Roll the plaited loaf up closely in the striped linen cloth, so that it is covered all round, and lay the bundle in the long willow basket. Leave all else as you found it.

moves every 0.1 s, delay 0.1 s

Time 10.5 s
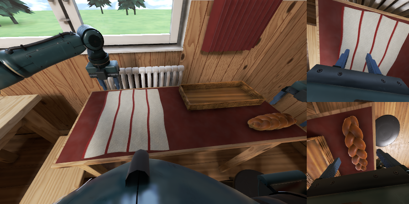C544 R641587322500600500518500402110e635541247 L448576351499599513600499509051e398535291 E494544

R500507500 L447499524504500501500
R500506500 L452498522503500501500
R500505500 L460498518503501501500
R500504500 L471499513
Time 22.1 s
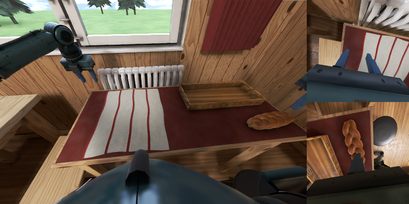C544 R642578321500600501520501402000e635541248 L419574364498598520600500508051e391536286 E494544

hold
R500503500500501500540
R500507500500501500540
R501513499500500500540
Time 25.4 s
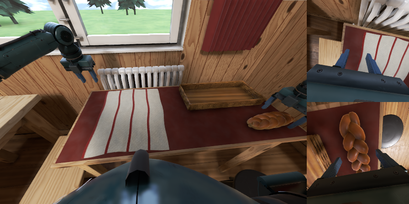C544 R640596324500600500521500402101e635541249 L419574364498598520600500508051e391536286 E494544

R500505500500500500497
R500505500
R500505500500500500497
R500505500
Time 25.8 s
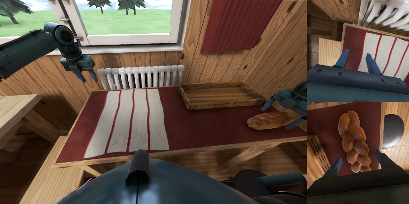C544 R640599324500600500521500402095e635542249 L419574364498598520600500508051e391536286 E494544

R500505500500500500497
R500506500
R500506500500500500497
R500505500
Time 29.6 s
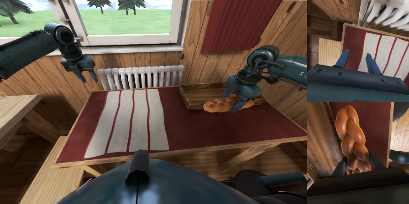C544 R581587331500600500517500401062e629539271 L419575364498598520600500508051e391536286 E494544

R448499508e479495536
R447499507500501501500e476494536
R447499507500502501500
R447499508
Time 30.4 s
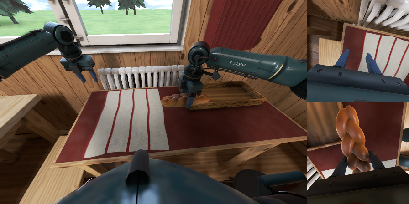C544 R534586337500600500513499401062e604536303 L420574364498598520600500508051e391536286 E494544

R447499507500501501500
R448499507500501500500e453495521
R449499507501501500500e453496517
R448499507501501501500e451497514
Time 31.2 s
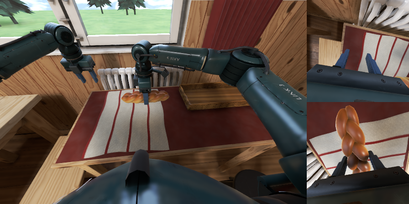C544 R488587343500600500509500400062e562535318 L419575364498598519600500508051e391536286 E494544

R466514505
R475522504500500501500
R484527503
R490528502
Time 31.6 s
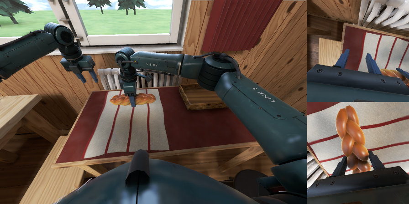C544 R474594344500600500508500400062e545538318 L420575364498598520600500508051e391536286 E494544

R494524501
R497519501
R498511500
R499505500
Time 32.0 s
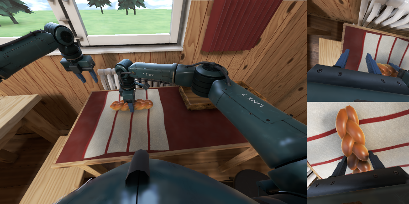C544 R471604345499600500508500400062e541544317 L420575364498598520600500508051e391536286 E494544

R500502500
hold
hold
hold
R500499500500500500528
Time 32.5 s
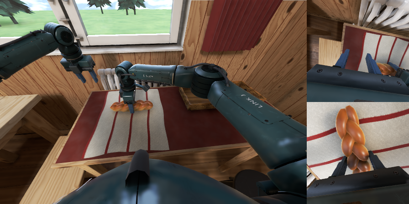C544 R471605345499600500508500400062e541545317 L419575364498598520600500508051e391536286 E494544

hold
R500500500
hold
hold
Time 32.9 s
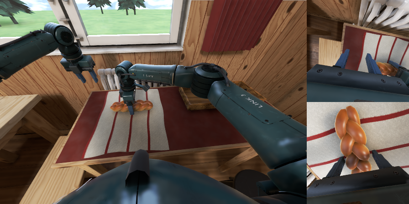C544 R471605345499600500508500400088e541544317 L419575364498598520600500508051e391536286 E494544

hold
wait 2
R500495500
R500486500
R501478501501499499500
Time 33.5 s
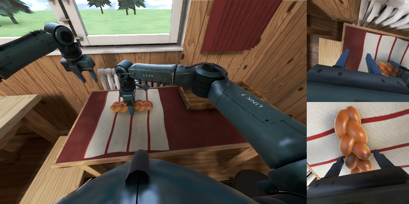C544 R471604345499600500509500400090e541544317 L419575364498598520600500508051e391536286 E494544

R503471503501497499500
R506472508501491499460
R512478515503484497500
R517487522505478495500 L501501501
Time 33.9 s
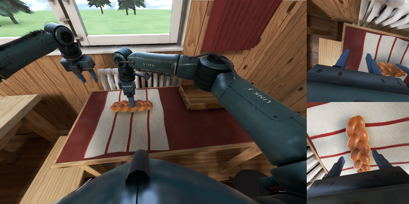C544 R473592347501600502519502402079e542538317 L419575364498598520600500508051e391536286 E494544

R521494528506472494500 L503504503
R523500531506469494500 L506508507501500500500
R523501532506467494500 L509513511502500500500
R523500531506467493500 L511517514502500500500
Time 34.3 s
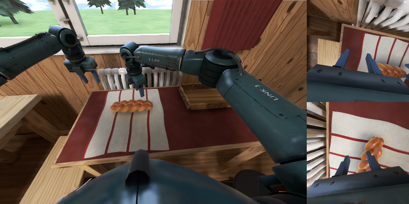C544 R482590360506599513559507419050e545535317 L421577366499598521600500508051e392537287 E494544

R523500531507468494500 L514521516503500500500
R523501532507467494500 L516523518503500501500
R523501532507467493500 L516522519503500501500
R521501530506468494500 L515522518503500500500
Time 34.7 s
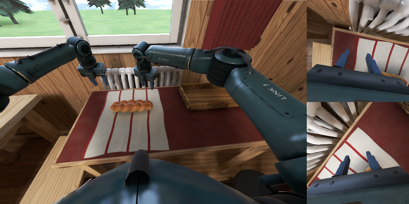C544 R492590374505596527591507458050e551535318 L428587374498597524600500508051e398541291 E494544

R520502529506469494500 L515523517503500500500
R516506525505474495500 L514521516503500500500
R512511520504481496500 L510520514
R508516515503488497500 L506519511502500500500
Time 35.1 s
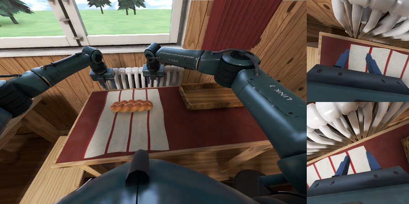C544 R500592386499593536600501500050e558536318 L434596381498596528600500508051e405546296 E494544

R503521509 L503517508
R500522506500499500500 L501514505
R500521505 L500512504
R500516504 L500510503
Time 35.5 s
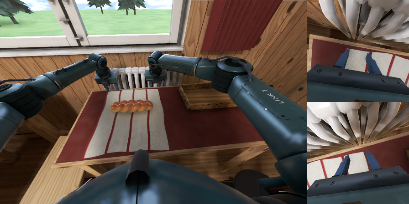C544 R501601390498593537600500507050e557541319 L435603385498596529600500508051e410549298 E494544

R500510502 L500507502
R500505501 L500503501
hold
hold
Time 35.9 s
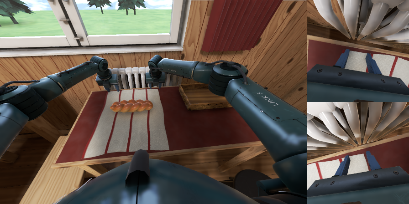C544 R501605391498593537600500507050e556544319 L435606385498596529600500508051e411551298 E494544

hold
R495500498 L500500500
R492501497 L500500501501500500500
R491502497500499500500 L501500501
R491502497
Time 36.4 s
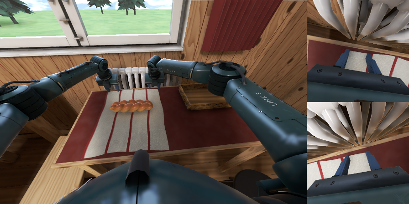C544 R499605391497593538600500507050e555544319 L435606386498595530600500508051e411551298 E494544

hold
R498500499
hold
hold
R500500501 L500501500501500500500
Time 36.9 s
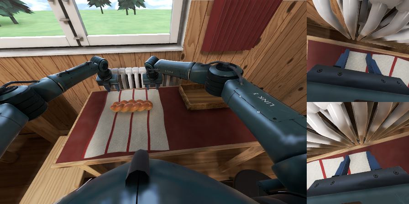C544 R497606390497593537600500508050e553544318 L435606386498595530600500508051e411551298 E494544

R501501501 L500502501
R501503501 L500504501
R501504502 L501504501
R500504502 L500503501
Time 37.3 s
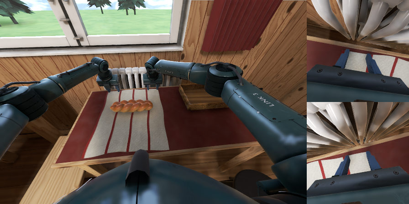C544 R497607390497593537600500508050e553545318 L435607386498595531600500508051e411552298 E494544

R500503501 L500504501500500501497
R500503501 L500504501500500501496
R500504502
L499504501500500500503
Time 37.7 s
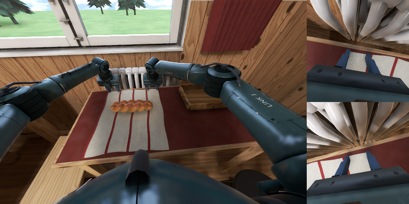C544 R497607391497593538600500508050e552545319 L436607386497595531600501508047e411552299 E494544

hold
hold
L500505500
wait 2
R497504500500500500490 L503505501499500500490
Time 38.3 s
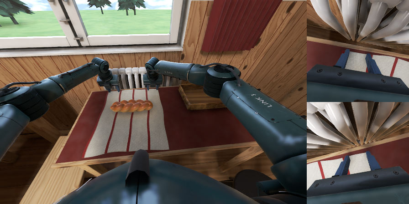C544 R497607391497593538600500508050e552545319 L436607387497595532600500508050e411552299 E494544

R494504500500500500490 L506505501499500500490
R492504500499500499490 L507505501500499500490
R493504500499500499490 L507505501500500500490
R494504500500500500490 L506505500499500500490
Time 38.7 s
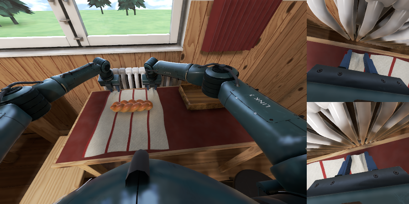C544 R495607391497593538600500508037e550546319 L438607387497595532600500508034e412552299 E494544

R495504500500500500490 L505505500499500500490
R496504500500500499490 L503505501500500500490
R498504500499500499490 L502505500500500500490
R499503500499500500491 L501504500499500500493
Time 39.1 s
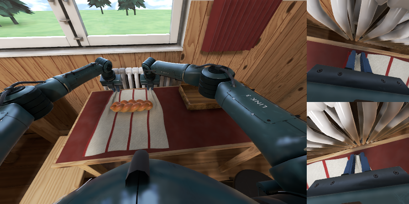C544 R493607391497592538600500508017e548546318 L440607387497595532600500508015e414552300 E494544

R501502500500500500495 L500503500499500500495
R500497499 L500498499
R499492497 L501493497
R499487495 L501488495
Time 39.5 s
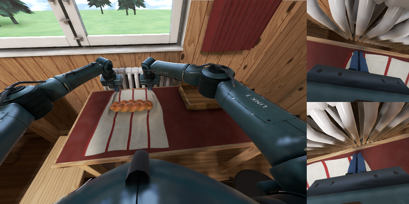C544 R492607390496593537600501508003e548545318 L440607386498595531600500507003e414552299 E494544

R499486494 L502487494
R499492496 L501491496
hold
R500500500
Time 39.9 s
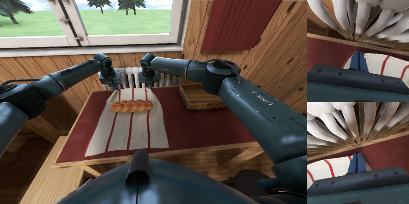C544 R492602388497593538600500508003e550542318 L441602384497595531600500508003e411550299 E494544

hold
hold
R500500499
R500496496 L501495497
R500489493499500500500 L501489492
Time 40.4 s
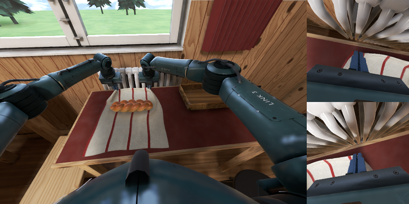C544 R492602388497593537600500508003e550542318 L441602384497595531600500508003e411550299 E494544

R500480485 L501480484
R501474476498501500500 L502474476499500500500
R502471468498501500500 L503470468
R501472460497500500500 L503471461498500500500e474486484
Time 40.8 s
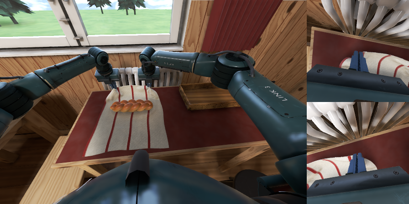C544 R492592379497593536600500507003e556537319 L442592376497595531600500508003e405547296 E494544

R501478454497500499500 L503479454e473487482
R502485450497500499500 L504486450498500500500
R503494449497500500500 L504493448498500499500
R503500448496500500500 L505499448498500499500
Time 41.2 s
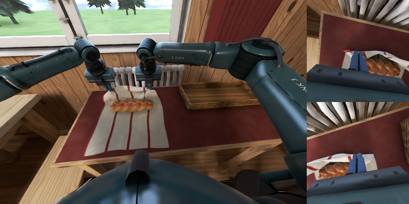C544 R494583359498594533600500508003e565529317 L443583355497595530600501508003e394541288 E494544

R502508451496500500500 L504509451497500500500
R502515458496500500500 L503515458
R503518468496500500500 L502517467498500500500
R503516478497500500540 L500516476498500499540
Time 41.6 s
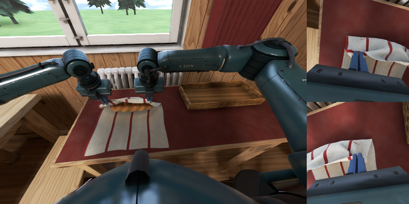C544 R495587339498596528600500508003e571529316 L445587335497596528600501508003e385543280 E494544

R504512487498500500540 L498512486498500499540
R505506494499500499540 L496507493499500500540
R506499497499500500540 L495500496500500500532
R506493497500500500540 L495494496
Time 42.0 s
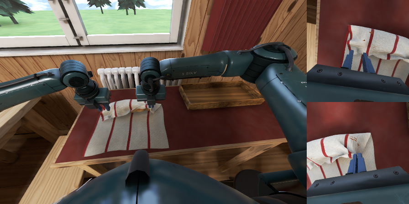C544 R497591334498597526600500508006e573531316 L444591330498597526600500508032e382546276 E494544

R506487493500500500540 L495488493499500500500
R506485488498500500500 L495485488498500500500e494490493
R507489478496500500500 L497488478495500500500
R508496468495500499500e506495498 L499495467492500500500
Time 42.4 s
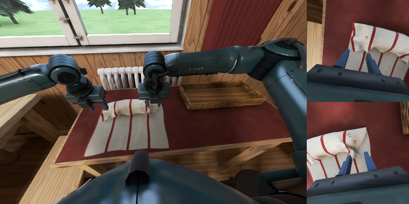C544 R500586330498597524600500508042e576528315 L442586325498597524600500508050e380543273 E494544

R508507458492500499500e505500499 L501506457489500499500
R507517451490500500500e504508500 L502516451486500499500
R507522449490500500500e503513501 L503521448484500499500
R507522452490501499500e501513502 L504521450485500499500
